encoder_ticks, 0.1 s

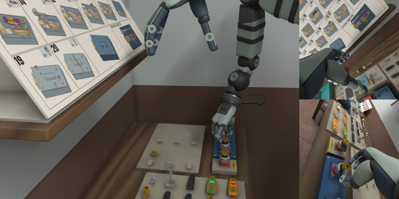R joints 123 39 -33 113 -47 -6 -95, 352 -357 855, 0 0 -100, 66 75 0, 8, tips 14 24 89, 15 54 90, 6 36 61, -8 34 54. L joints 164 1 45 100 42 -30 6, 487 21 1233, 0 0 -100, -100 0 0, 81, tips 13 10 103, 18 -89 104, 3 -89 105, -11 -90 102. Torso joints 776. Base. Camera 494 502 1320, 10 -93 -34, -99 -9 -6
3445,2491,1667,3339,1511,1983,970,8,14,24,89,15,54,90,6,36,61,-8,34,54,3914,2061,2563,3181,2523,1706,2122,81,13,10,103,18,-89,104,3,-89,105,-11,-90,102,776,0,0,2048

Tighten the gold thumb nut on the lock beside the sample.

3461,2508,1667,3381,1527,2069,1021,0,16,36,85,17,43,86,6,36,58,-8,34,52,3914,2061,2563,3181,2523,1706,2122,81,13,10,103,18,-89,104,3,-89,105,-11,-90,102,776,0,0,2048
